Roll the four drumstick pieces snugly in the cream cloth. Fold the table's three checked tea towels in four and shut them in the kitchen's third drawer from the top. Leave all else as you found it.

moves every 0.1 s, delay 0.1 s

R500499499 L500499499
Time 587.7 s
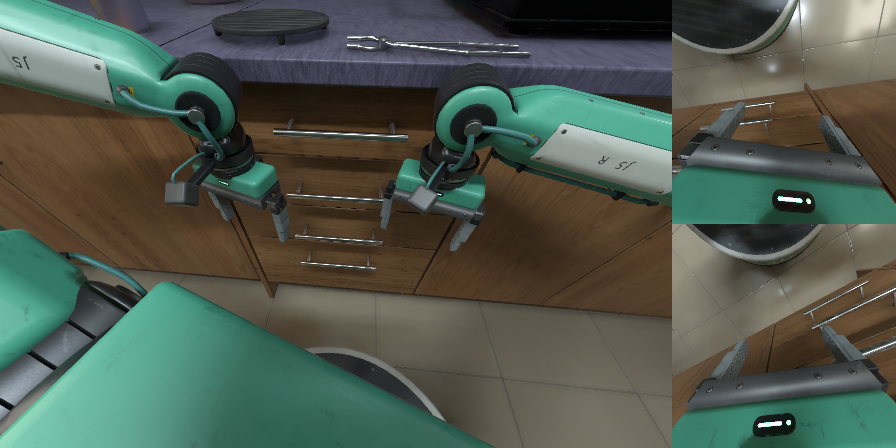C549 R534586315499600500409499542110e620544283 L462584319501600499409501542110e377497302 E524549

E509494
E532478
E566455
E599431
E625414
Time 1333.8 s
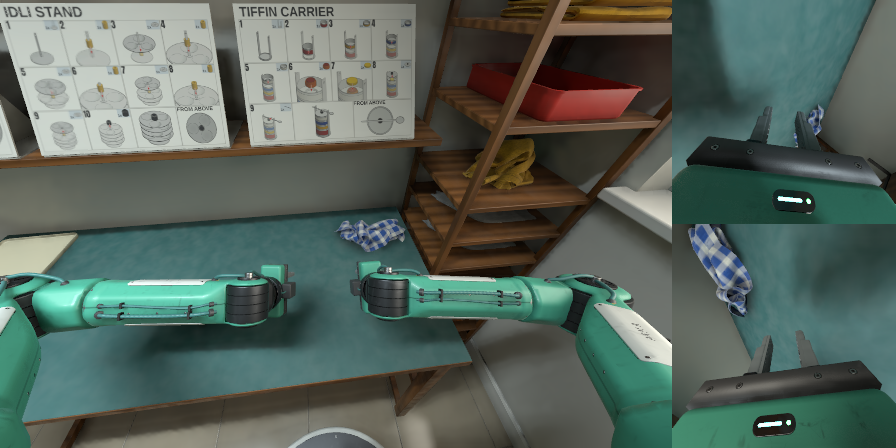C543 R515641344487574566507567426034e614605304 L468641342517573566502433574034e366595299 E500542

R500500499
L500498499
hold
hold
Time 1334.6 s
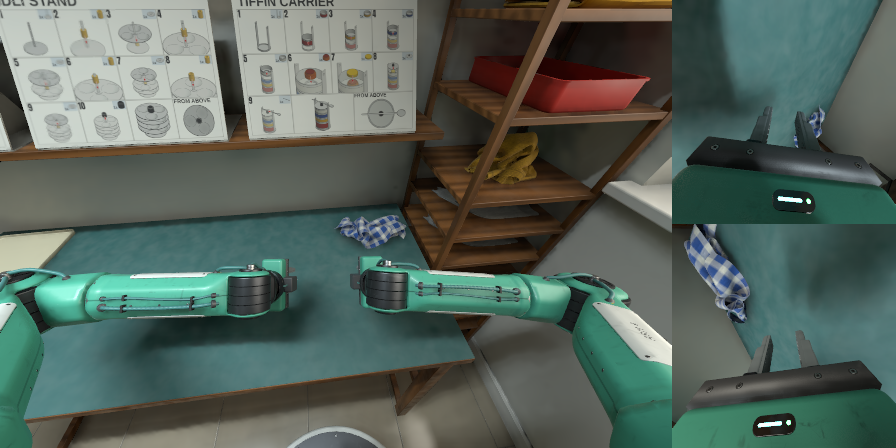C543 R515639347492576565494564424034e611606305 L469639346515576564498436577037e369593303 E500542

R504495511495516506500 L506496515495495497500
R503495511496517506500 L506496514495494497500
R503495511496517507500 L506496514495494497500
R504496511495517507500 L506496514495495498500
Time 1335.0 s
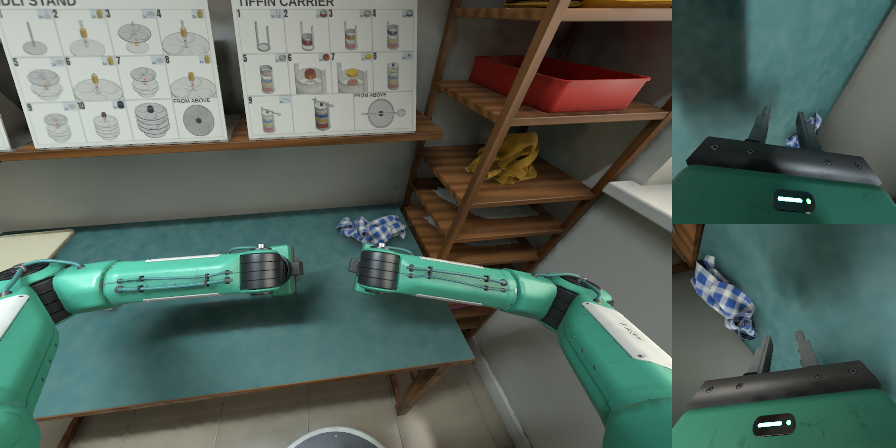C543 R517637352500580560470557424034e607608306 L472637352514580558488443581037e373592306 E500542

R504495511495516506500 L506496514494495498500
R504495511495516506500 L506496514494495497500
R504495511495517506500 L506496514495494497500
R503495511495517506497e490502505 L506496514495494497500
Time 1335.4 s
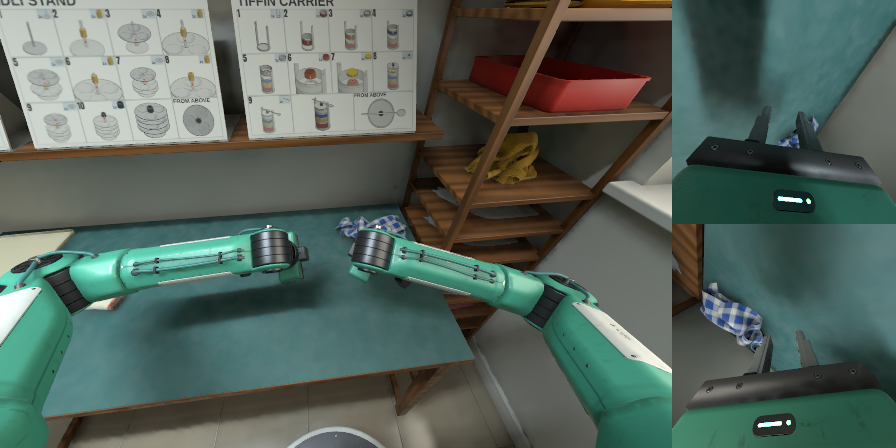C543 R519635357506585553447547430034e603610308 L474636358513584552480450585037e378592310 E500542

R504495511496516506500e491501505 L506496515495494497500
R504495511496516506500e491502504 L506496515495495497500
R507497511498518506500 L507498515495496498500
R510498512500518506500 L508500516496497497500
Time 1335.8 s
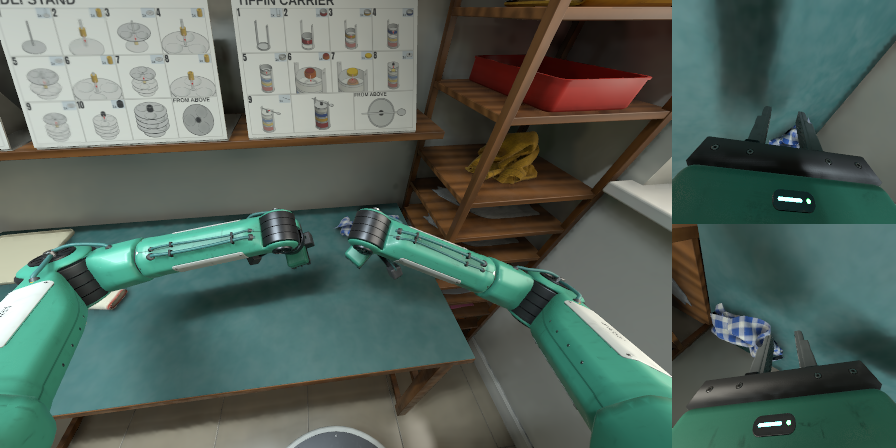C543 R521634363511589545425537446031e599611309 L478635366512588546471459586037e382591313 E500542

R512498512502518506500 L508501517497497497500
R513498513502518506500 L508501517497497497500
R512498512502518506500 L508500517497497498500e512498508
R512498512501518505500 L508501517497497498503
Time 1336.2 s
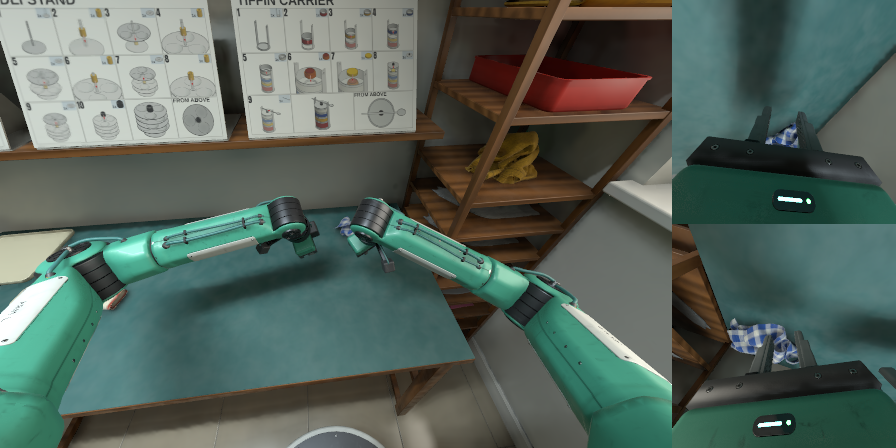C543 R525633368514589543411531465031e598613308 L480636372513590542466464587037e387592316 E500542

R512498512501518505500 L508500517497497497500
R512499513502518505500 L508500517497497497500
R512498513502518506500 L508500517497497497500
R512498512502518506500 L508501517496497497500
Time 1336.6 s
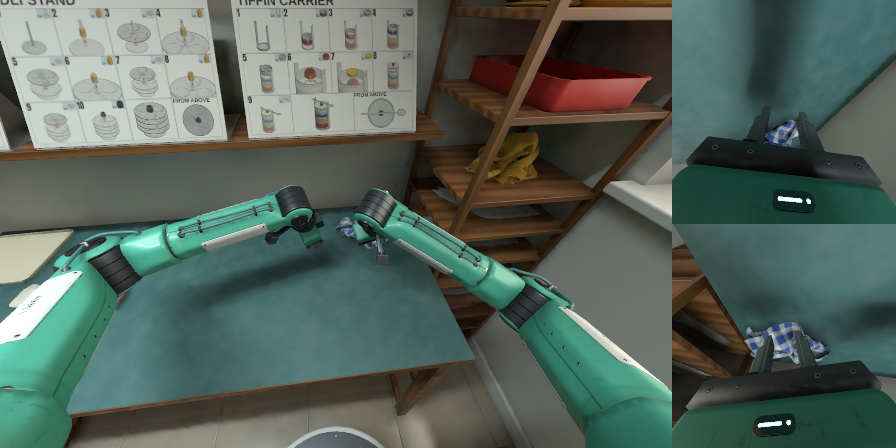C543 R531633373519589541403524491031e596615308 L484636380515591538461470587040e393592319 E500542

R512498512502518506500 L508501517497497497500
R511498512501518505500 L508500517497497497500
R512498512501518505500 L507500516497497498500
R511498512502517505500 L507500515497497498500
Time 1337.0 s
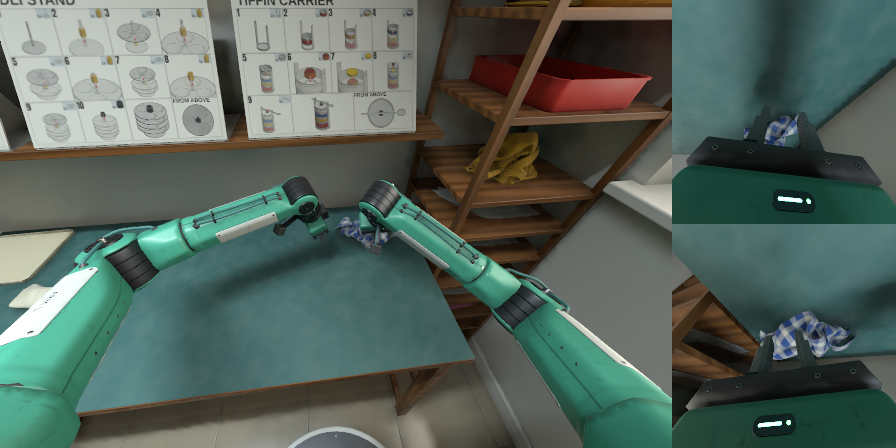C543 R536633379522590537403516517031e593616308 L487637387517593534456476587040e399592322 E500542

R507498507501511503500 L505500509498498498500
L502499503
hold
R500499499501500500500
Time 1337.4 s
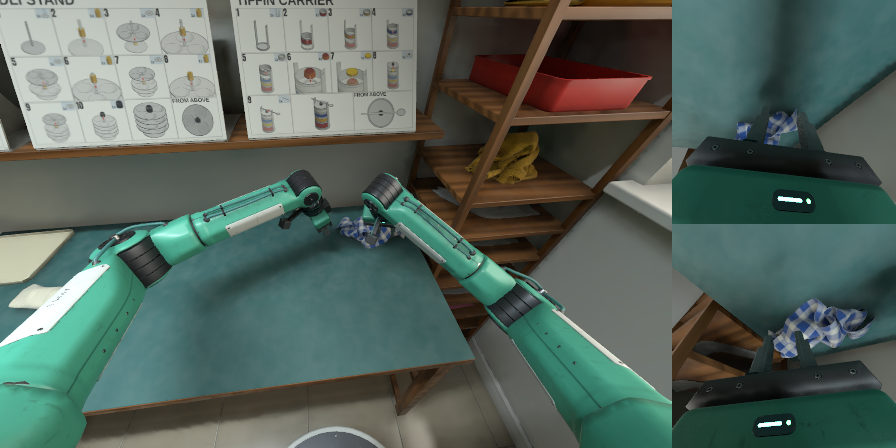C543 R538633381523591534406513530031e592617308 L489637391518593532454480586040e401592322 E500542

R500499499
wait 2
R500499499
hold
R501498499
hold
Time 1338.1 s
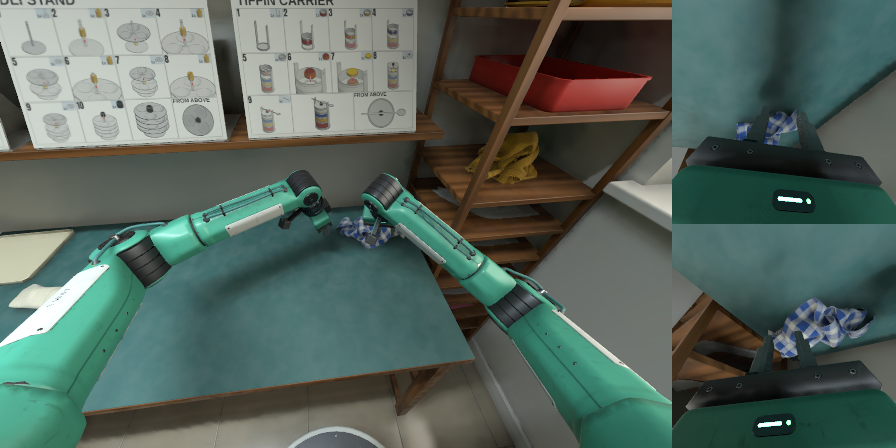C543 R538633381523591535406512530031e593617308 L489637391518593532454480586040e401592322 E500542

hold
hold
R499499499e496503500
Re486514495
R499499499e476524491
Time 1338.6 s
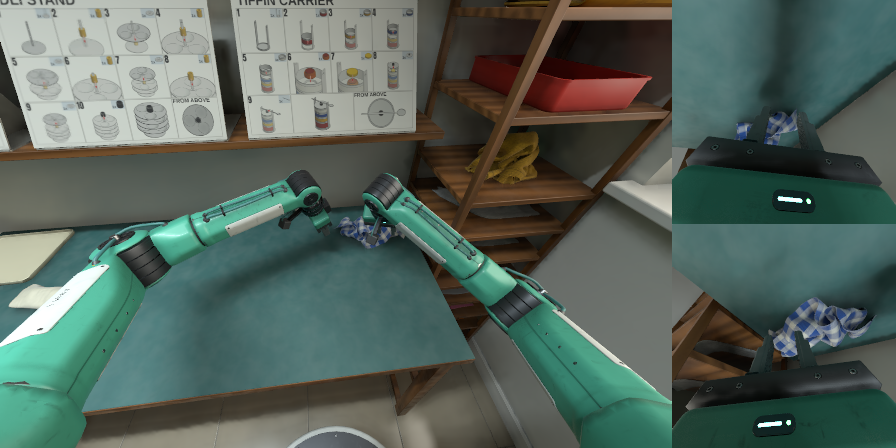C543 R538632381523591535406512530031e590619307 L489637391518593532454480586040e401592322 E500542

Re471526489
Re470524489
Re474519491
hold
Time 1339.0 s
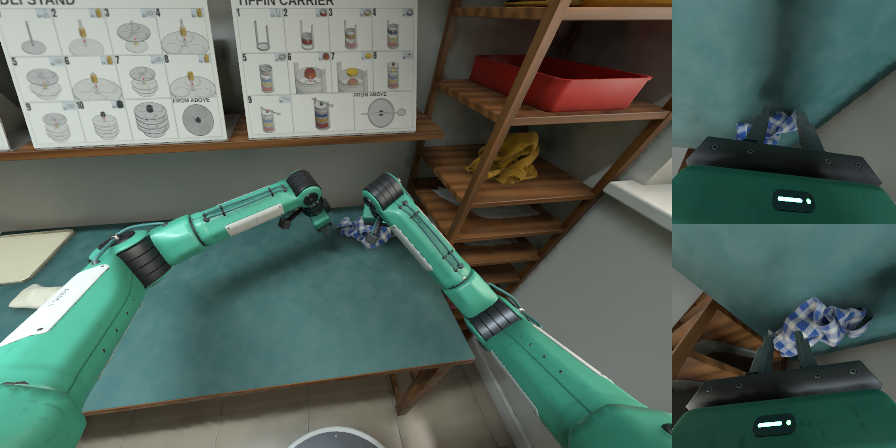C543 R538632381523591535406512530031e579629303 L489637391518593532453480586040e401592323 E500542

hold
hold
R506501506502507501500 L503501505499499500500
R512503513503514502500 L505503511498499499500
